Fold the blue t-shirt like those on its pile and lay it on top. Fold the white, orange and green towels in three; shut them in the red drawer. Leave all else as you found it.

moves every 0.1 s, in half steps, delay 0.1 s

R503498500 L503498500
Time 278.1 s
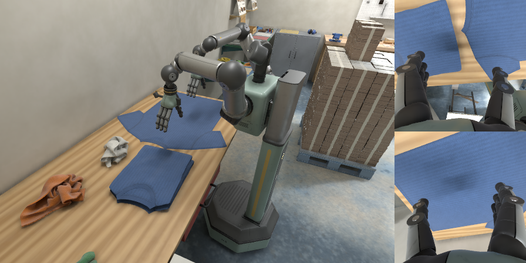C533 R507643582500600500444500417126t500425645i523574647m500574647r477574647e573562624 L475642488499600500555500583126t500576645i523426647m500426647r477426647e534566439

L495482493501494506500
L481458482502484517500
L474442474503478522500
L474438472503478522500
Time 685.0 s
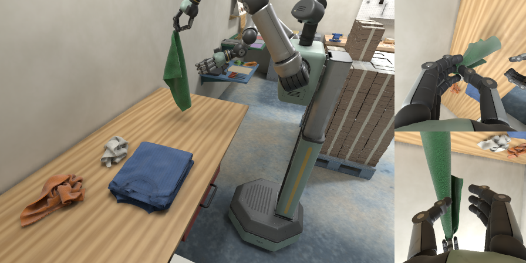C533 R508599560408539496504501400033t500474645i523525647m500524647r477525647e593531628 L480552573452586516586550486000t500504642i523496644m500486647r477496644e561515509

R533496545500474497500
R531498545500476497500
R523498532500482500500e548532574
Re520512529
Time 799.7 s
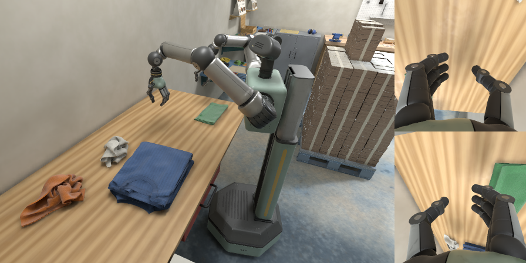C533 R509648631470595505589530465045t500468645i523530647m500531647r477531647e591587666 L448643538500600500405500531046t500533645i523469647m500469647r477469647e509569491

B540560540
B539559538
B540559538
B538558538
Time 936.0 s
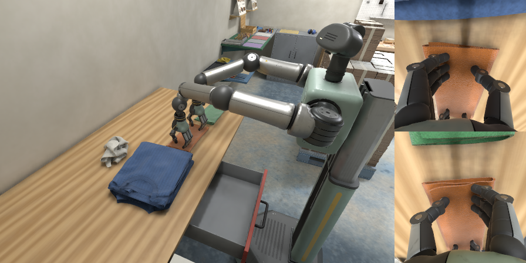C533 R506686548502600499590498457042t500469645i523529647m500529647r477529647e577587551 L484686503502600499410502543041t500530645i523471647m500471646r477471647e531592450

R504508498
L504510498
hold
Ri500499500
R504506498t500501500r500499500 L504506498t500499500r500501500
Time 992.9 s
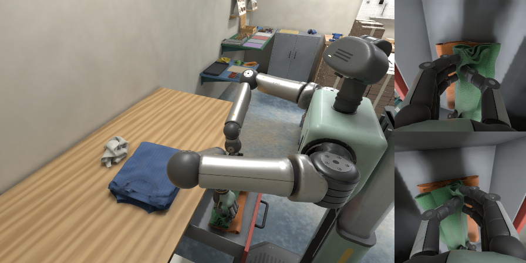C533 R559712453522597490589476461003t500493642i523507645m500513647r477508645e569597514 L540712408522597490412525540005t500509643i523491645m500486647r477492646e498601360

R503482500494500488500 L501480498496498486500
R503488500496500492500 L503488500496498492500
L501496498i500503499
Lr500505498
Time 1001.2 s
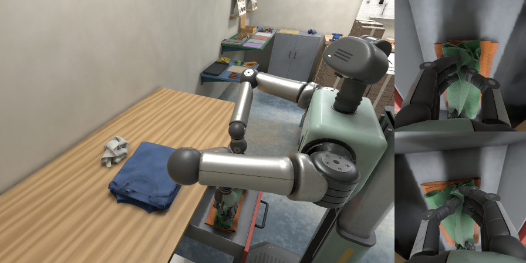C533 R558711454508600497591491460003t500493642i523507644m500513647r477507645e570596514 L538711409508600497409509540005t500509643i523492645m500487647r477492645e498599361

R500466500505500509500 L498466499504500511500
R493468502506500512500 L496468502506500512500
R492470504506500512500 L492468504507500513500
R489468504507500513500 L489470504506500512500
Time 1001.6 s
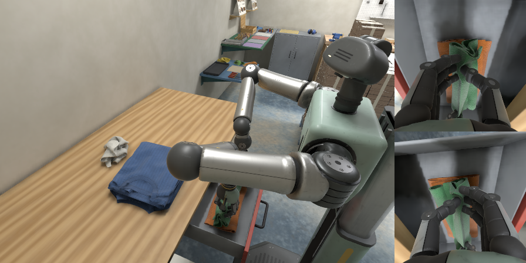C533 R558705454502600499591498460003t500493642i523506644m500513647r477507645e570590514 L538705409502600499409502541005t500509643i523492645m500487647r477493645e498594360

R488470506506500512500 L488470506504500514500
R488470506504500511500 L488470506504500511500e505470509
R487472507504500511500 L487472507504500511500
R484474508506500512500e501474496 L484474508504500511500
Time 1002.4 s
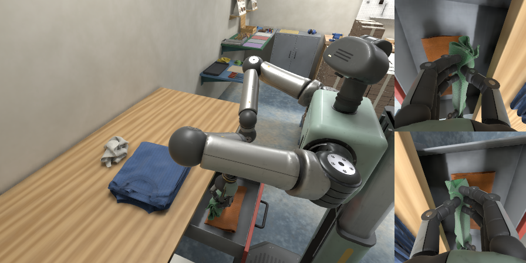C533 R549694458483598508590519460003t500493643i523506644m500513647r477507645e570581512 L530693412483598508410481540004t500509643i523493645m500487647r477493645e500584362

R487502507 L485502506
R496500502
hold
L503498500
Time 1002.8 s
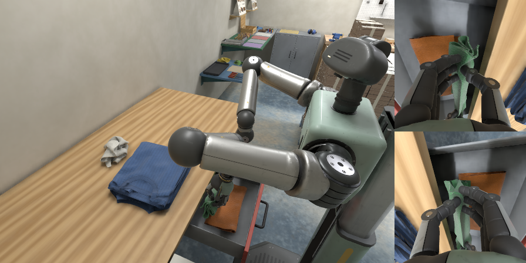C533 R545694459480597509589522461003t500493643i523506644m500513647r477507645e570581512 L525694414480598509411478540004t500509643i523493645m500487647r477493645e500584362

hold
hold
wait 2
R507480498498500499500 L507480498498500499500
R511460496498500496500 L512462494498500496500
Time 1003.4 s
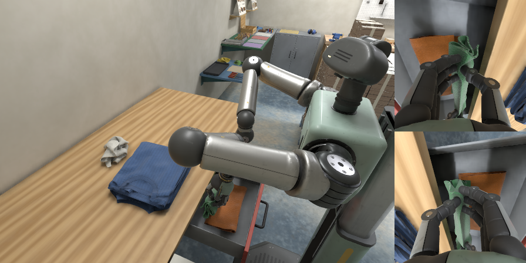C533 R545694459480597509589522461003t500493643i523506644m500513647r477507645e570581512 L526694414480597509411478540004t500509643i523493645m500487647r477493645e500584362

R512452494499500494500 L512454494498500496500
R512454494499500494500 L509454495498500496500
R505454497498502496500 L505454497498500496500
R503456500498502496500 L504456498498500496500
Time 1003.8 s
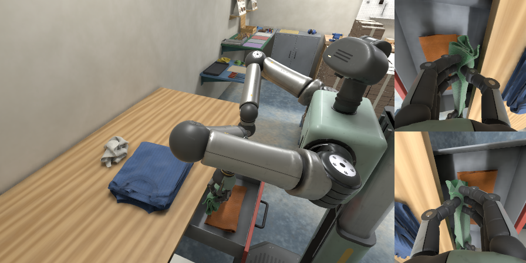C533 R548685458483598508590519461003t500493643i523506644m500513647r477507645e573575513 L528685413483598508410481540004t500509643i523493645m500487647r477493645e501578359

R503454500 L503454500
R504454498498500499500e520466503 L502454497498500499500
R504454498498500499500e520466503 L502454497497500498500
R503454500500500497500e521470506 L503454500
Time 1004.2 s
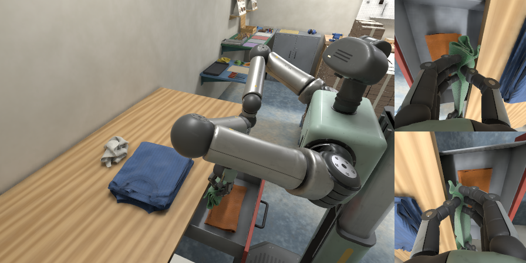C533 R548676458485599507590517460003t500493643i523506644m500513647r477507645e577567514 L528676413485599507410483540004t500509643i523493645m500487647r477493645e502571355

R503456500500500497500e521474506 L503454500500500497500
R503458500500500497500e520476503 L501458498
R501472498e512486504 L501474498
Re503496502 L501490498
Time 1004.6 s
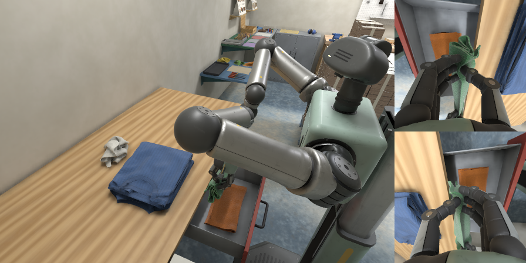C533 R548665458487599506590514460003t500493643i523506644m500513647r477507645e582561514 L528665413487599506410486540004t500509643i523493645m500487647r477493645e505565351

hold
hold
hold
hold
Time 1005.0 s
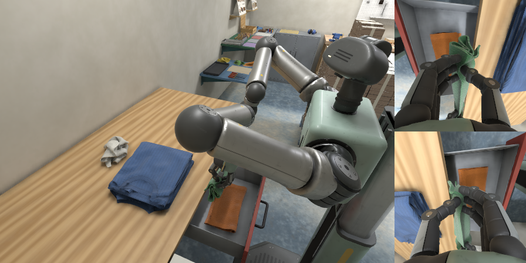C533 R548664458487599506590514460003t500493643i523506644m500513647r477507645e582560514 L528664413487599506410486540004t500509643i523493645m500487647r477493645e505564351

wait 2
R503494500 L503496500
R503482500e500486503 L503484500e502480501
R503468500e500470503 L501468498e500464503
R503456500e500460503 L501454498e500458500
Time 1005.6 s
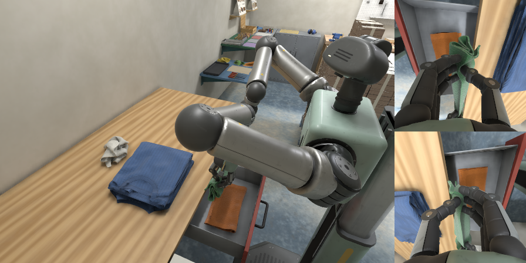C533 R548664458487599506590514460003t500493643i523506644m500513647r477507645e583559514 L528664413487599506410486540004t500509643i523493645m500487647r477493645e505562351

R503448500e506454502 L501446498e501456496
R501450498e506456502 L501450498e502458497
R501460498e500464503 L501460498e500464500
R502460501e500464503 L503460500e499464502
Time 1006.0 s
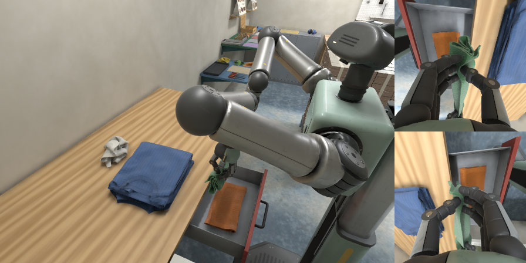C533 R548652458487599506590514460003t500493643i523506644m500513647r477507645e583549514 L528652413487599506410486540004t500509643i523493645m500487647r477493645e506552350

R502460501e500462503 L503460500e499462502
R503462500e499462502 L501462498e499462502
R504460498e499462502 L501460498e500462500
R503458500e500462503 L501458498e500462500
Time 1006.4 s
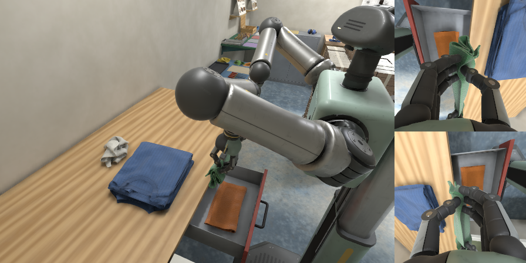C533 R548644458487599506590514460003t500493643i523506644m500513647r477507645e583540515 L528644413487599506410486540004t500509643i523493645m500487647r477493645e506543350

R503466500e496466502 L504466498e498466503
R503480500e494478501 L504480498e495478506
R501494498e496492502
L500498500
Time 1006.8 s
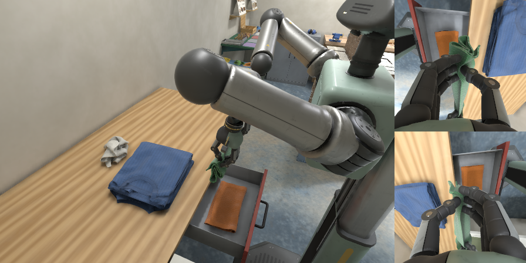C533 R548637458487599506590514460003t500493643i523506644m500513647r477507645e582533515 L529637413487599506410486540004t500509643i523493645m500487647r477493645e505536351

hold
hold
hold
hold
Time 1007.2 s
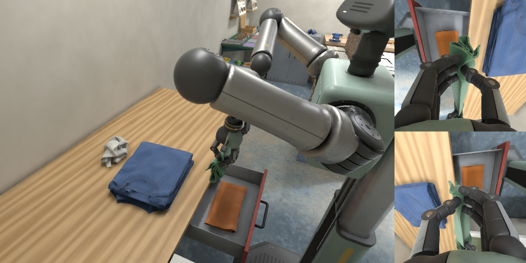C533 R548637458487599506590514460003t500493643i523506644m500513647r477507645e582533514 L528637413487599506410486540004t500509643i523493645m500487647r477493645e505536351

hold
hold
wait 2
R502482501 L500482500
R499466502 L497466500500498500500
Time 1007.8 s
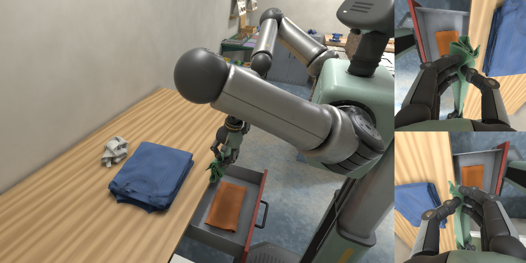C533 R548637458487599506590514460003t500493643i523506644m500513647r477507645e582533514 L528637413487599506410486540004t500509643i523493645m500487647r477493645e505536351

R498458503 L497458500e518464487
R499462502498500499500 L497462500e525454492
R500476500 L499476502
R502492501
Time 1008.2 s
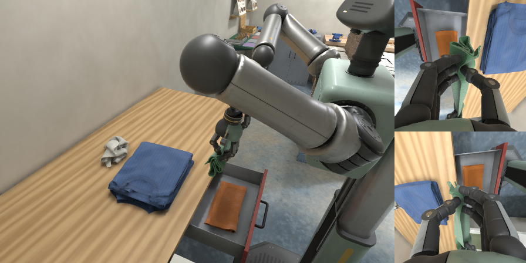C533 R547629458487599506591514460003t500493643i523506644m500513647r477507645e586529515 L527629413487599506409486540004t500509643i523493645m500487647r477493645e509528348

L501498498498500499500
hold
hold
hold
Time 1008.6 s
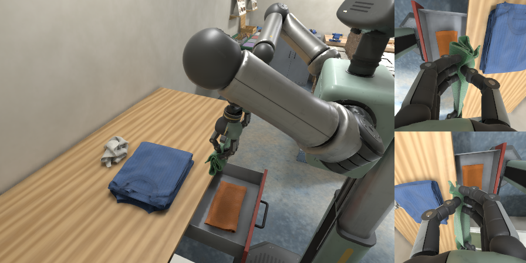C533 R547628459488599505591513460003t500493643i523506644m500513647r477507645e587528515 L527628414488599505409487540004t500509643i523493645m500487647r477493645e509527348

B501496500
B504489500
B507481501
R503500510499500502500 B509473501
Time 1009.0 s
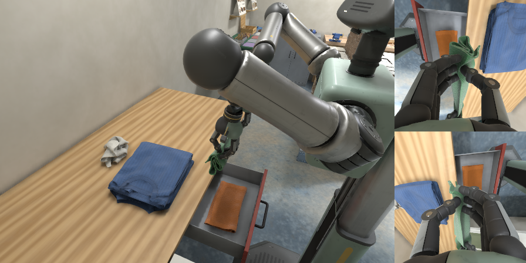C533 R547628460488599506591514460003t500493643i523506644m500513647r477507645e587528517 L527628415488599506409486540004t500509643i523493645m500487647r477493645e510527350

B511465501
B514458502
B516452502
B518446502
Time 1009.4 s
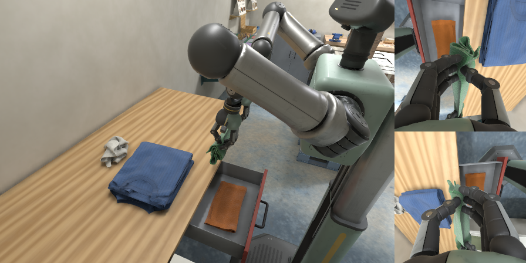C533 R549628476487599505591514460003t500493643i523506644m500513647r477507645e589528533 L529628430488599505409486539004t500509643i523493645m500487647r477493645e512527366

B519443502
B521439502
B521437502
B522436502
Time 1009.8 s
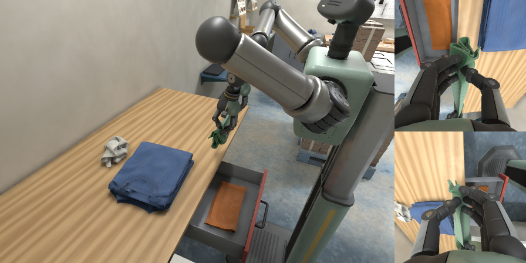C533 R551628501487599505591514461003t500493643i523506644m500513647r477507645e591528559 L532628456488599505409486539004t500509643i523493645m500487647r477493645e515528391

B522436503
B522435503
B521437502
B521439502
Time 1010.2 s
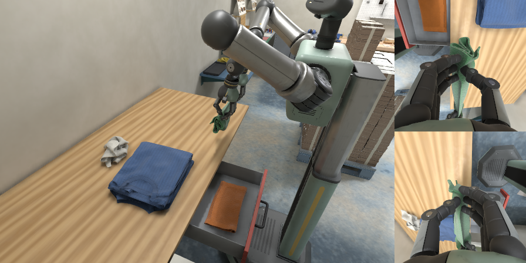C533 R554628531487599505591514462003t500493643i523506644m500513647r477507645e593528588 L535628486487599505409486538004t500509643i523493645m500487647r477493645e519527420

B519444502
B518447502
B516453502
B514459502
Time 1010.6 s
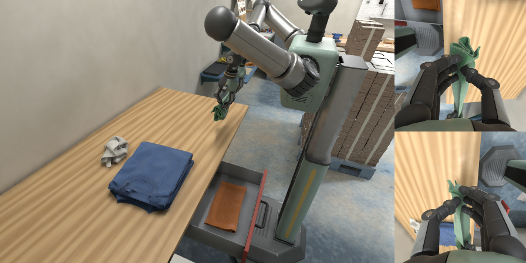C533 R557628558487599505591514462003t500493643i523506644m500513647r477507645e595528615 L538628512487599505408487538004t500509643i523493645m500487647r477493645e522527446

B511466501
B509473501
B506481501
B503490500
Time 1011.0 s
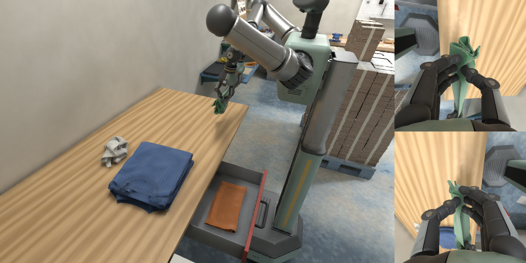C533 R558628574487599505592514462003t500493643i523506644m500513647r477507645e596528631 L539628528487599505408487537004t500509643i523493645m500487647r477493645e523527462

hold
hold
hold
hold
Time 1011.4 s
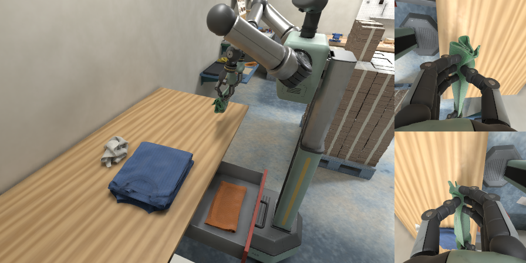C533 R558628576487599505592514462003t500493643i523506644m500513647r477507645e596528634 L540628530487599505408486537004t500509643i523493645m500487647r477493645e524527464

hold
hold
hold
hold
